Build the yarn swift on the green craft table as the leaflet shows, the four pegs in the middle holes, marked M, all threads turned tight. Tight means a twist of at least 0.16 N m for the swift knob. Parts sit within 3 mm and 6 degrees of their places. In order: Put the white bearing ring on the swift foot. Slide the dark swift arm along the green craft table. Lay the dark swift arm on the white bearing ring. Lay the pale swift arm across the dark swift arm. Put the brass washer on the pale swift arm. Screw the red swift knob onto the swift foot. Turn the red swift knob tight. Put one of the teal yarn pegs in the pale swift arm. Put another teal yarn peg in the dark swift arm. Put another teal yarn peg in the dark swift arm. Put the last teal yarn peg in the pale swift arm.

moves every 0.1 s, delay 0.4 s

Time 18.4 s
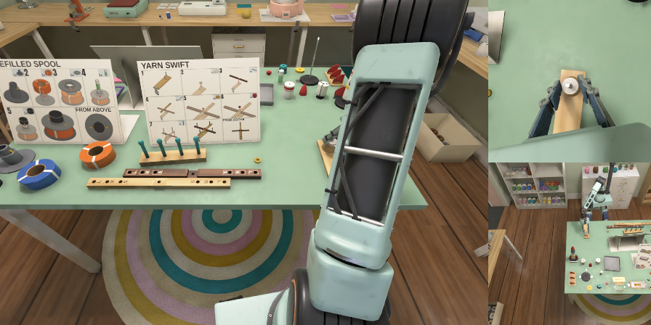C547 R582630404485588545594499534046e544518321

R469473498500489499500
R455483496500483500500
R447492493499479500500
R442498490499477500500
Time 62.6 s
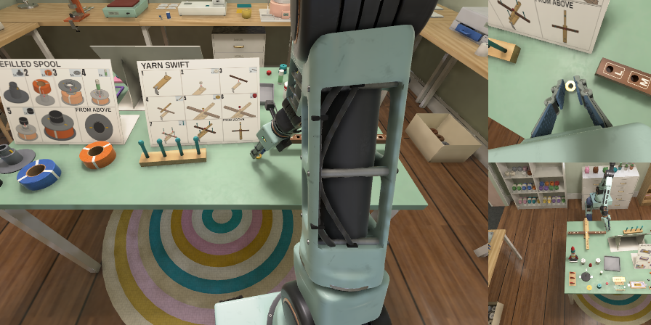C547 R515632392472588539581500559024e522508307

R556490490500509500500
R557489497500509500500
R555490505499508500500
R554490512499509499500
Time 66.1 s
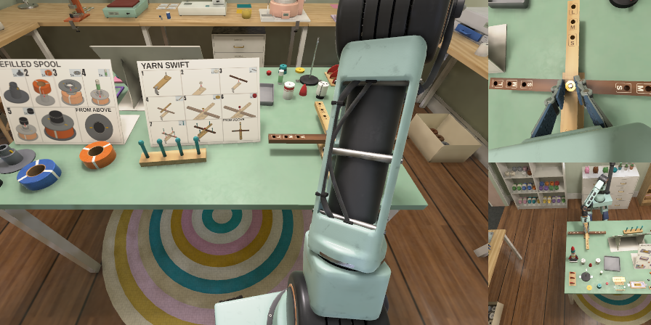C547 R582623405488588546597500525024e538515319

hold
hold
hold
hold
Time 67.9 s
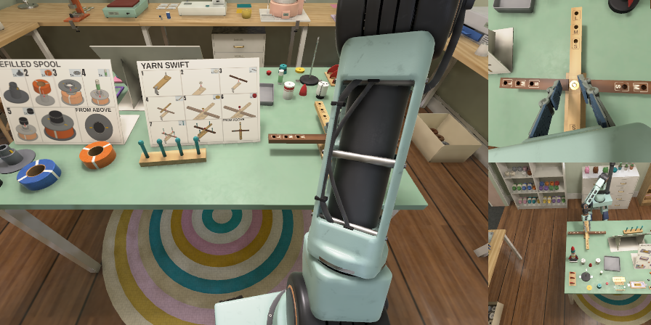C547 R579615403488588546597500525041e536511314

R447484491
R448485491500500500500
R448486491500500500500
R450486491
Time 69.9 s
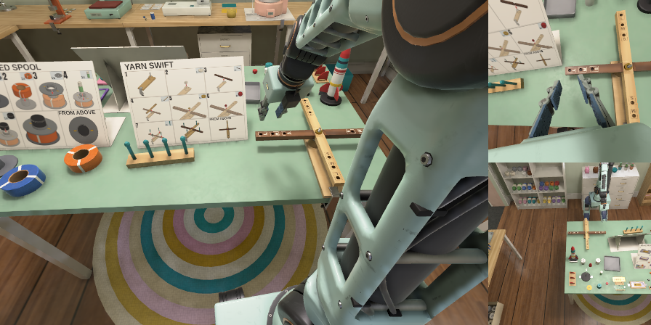C547 R523595392488587549597500524041e528498278

B452469430
B454470434
B459473440
B465477448
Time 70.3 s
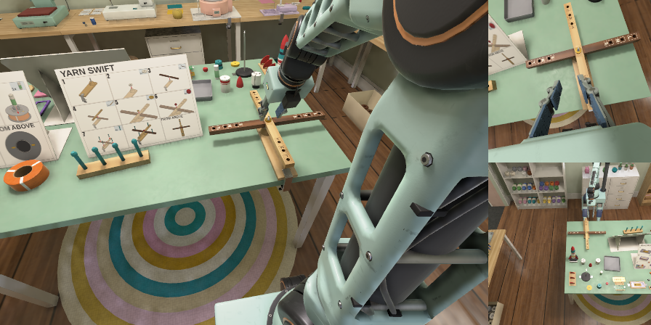C547 R522595392488586549597500524041e528498278

B473482459
B481487472
B490492485
B500496493
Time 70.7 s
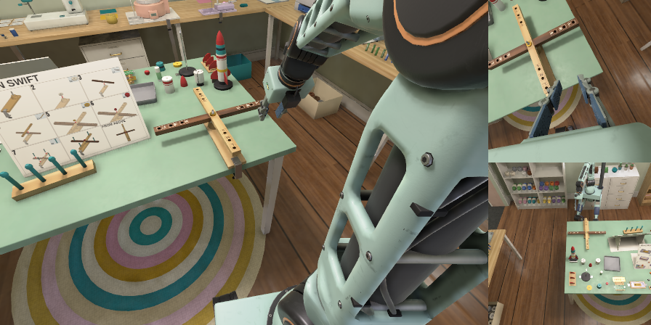C547 R522594392487586549597501524041e527498278

B510495491
B519490482
B528484470
B536478461
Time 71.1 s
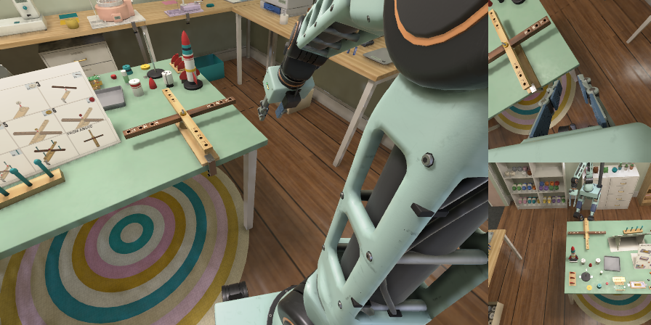C547 R522594392487586549597501524041e528498278

B543473453
B549469446
B553466441
B555465439
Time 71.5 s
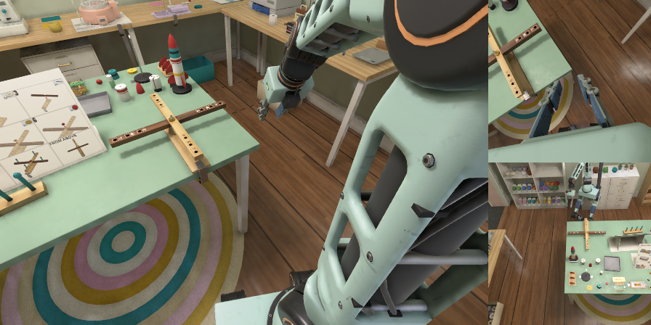C547 R522594392488586549597500524041e528498278

B556464438
B555465439
B553466442
B550469446
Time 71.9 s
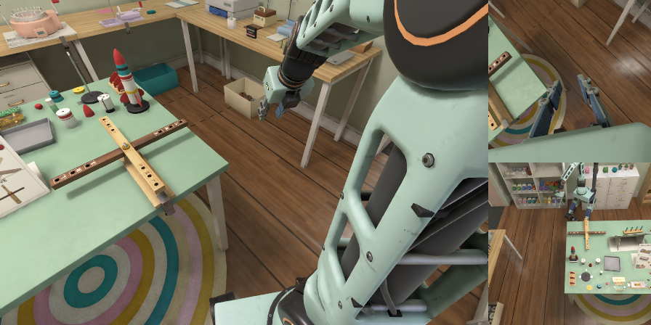C547 R522594392488586549597500524041e528498278

B543473453
B537477459
B529482468
B520488478
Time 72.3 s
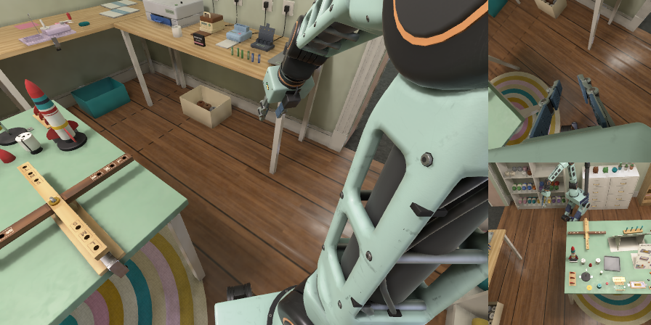C547 R522594392488586549597500524041e528498278

B511494488
B504498497
B504500504
B508499508
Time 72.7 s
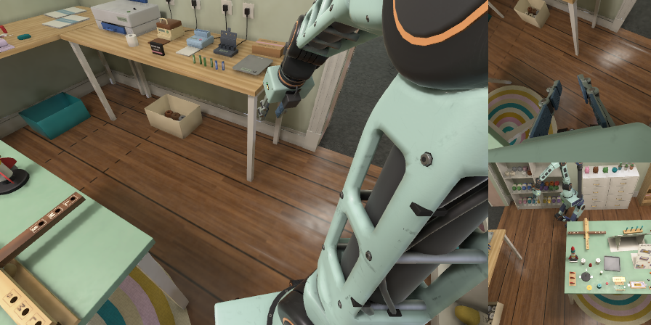C547 R522595391488587549597501524041e528498277

B514497512
B519496516
B524496519
B528495523
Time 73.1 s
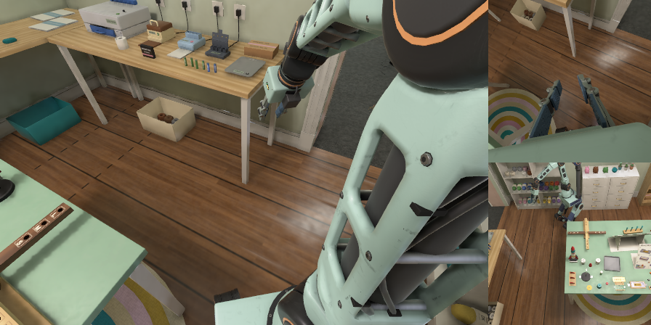C547 R522594392488586549597500524041e528498278

B532494527
B536493531
B540493534
B545492538
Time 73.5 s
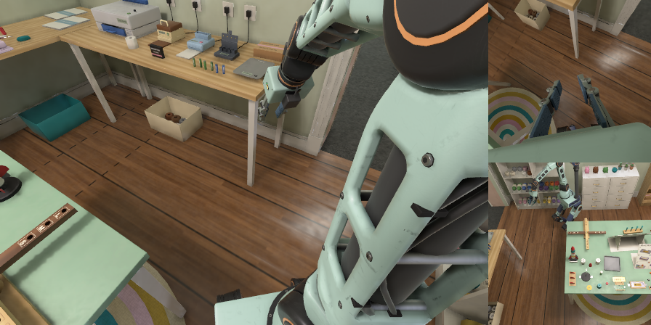C547 R522594392488586549597500524041e528498278

B549492541
B551492544
B555491547
B558491550
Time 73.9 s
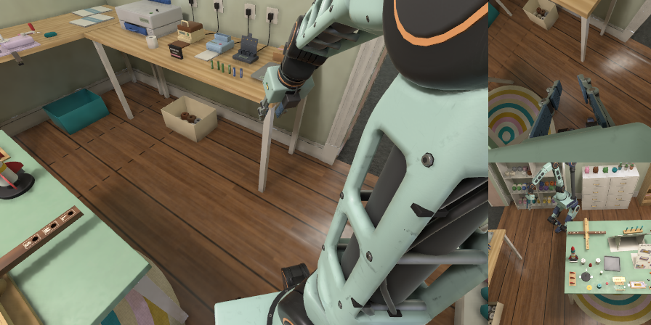C547 R522594392488586549597500524041e528498278

B560491551
B562490553
B567490557
B568490558
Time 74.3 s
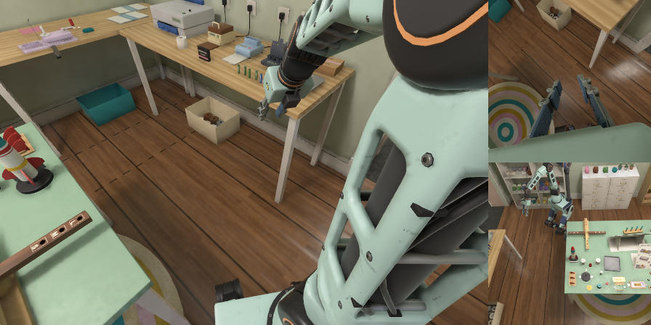C547 R522594392488586549597500524041e528498278

B571490560
B570489560
B572489562
B574489563
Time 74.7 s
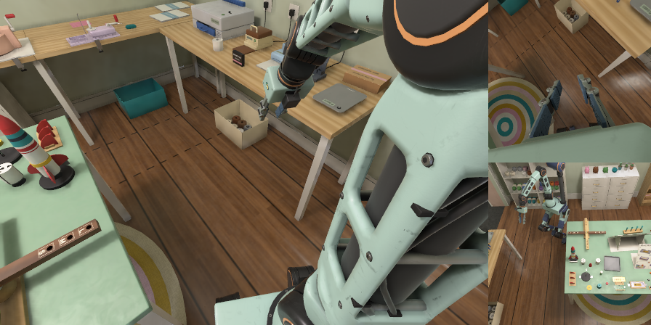C547 R522595392488586549597500524041e528498278

B575489564
B575489564
B574490563
B574490563
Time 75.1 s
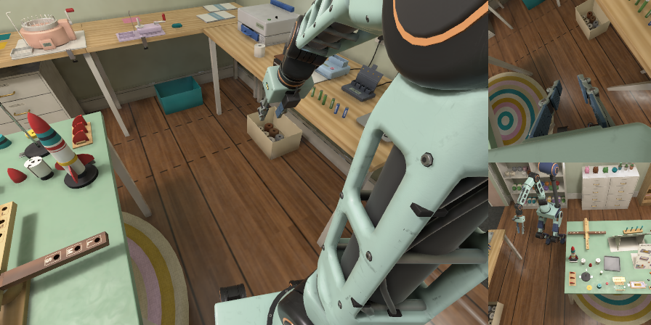C547 R522594392488586549597500524041e528498278

B574489563
B573489562
B573489563
B571490561
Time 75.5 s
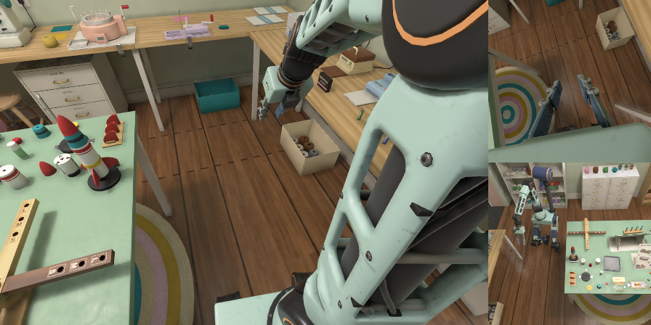C547 R522594392488586549597500524041e528498278

B570489560
B567490557
B565490555
B562490553
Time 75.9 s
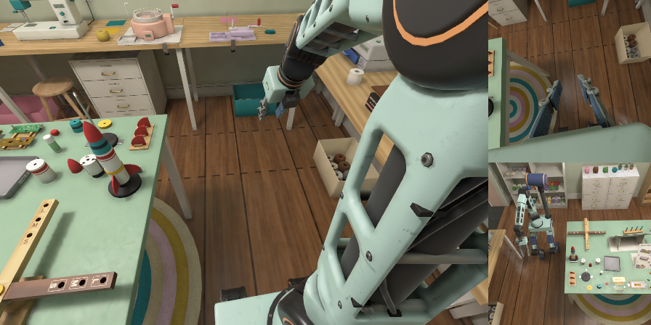C547 R522595392488587549597500524041e528498277

B560490551
R500500500 B556491548
B552492545
B549492542
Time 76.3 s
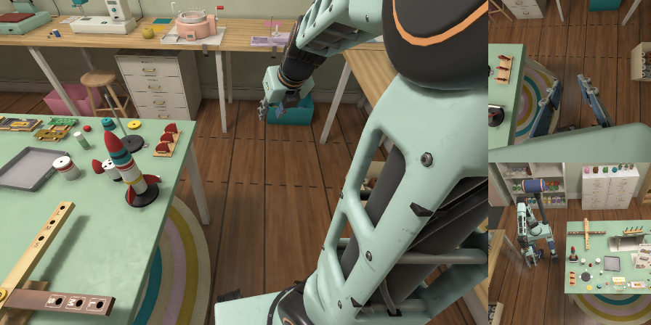C547 R522594392488586549597500524041e528498278

B545492538
B541493535
B537494532
B533494529
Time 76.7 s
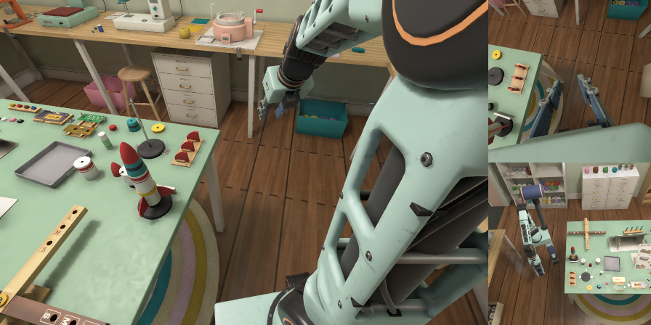C547 R522595392488587549597500524041e528498278

B529494525
B525495521
B520496516
B515497513
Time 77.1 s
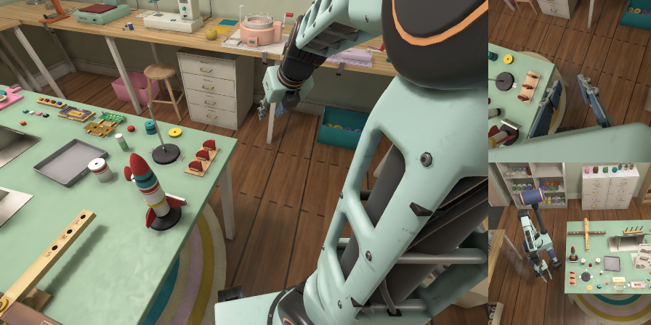C547 R522595392488587549597500524041e528498278

B510498509
B506499505
B503499504
B506494512
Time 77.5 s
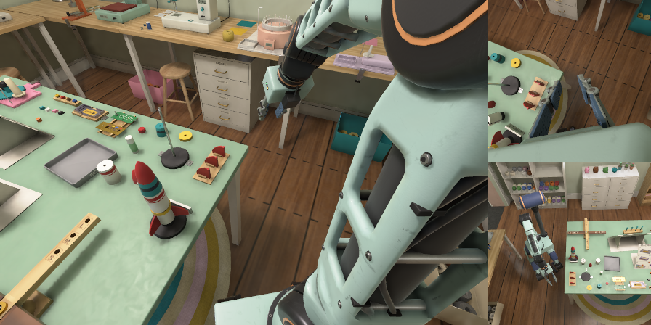C547 R522595392488586549597500524041e528498278

B513487526
B522480541
B529476552
B534472561
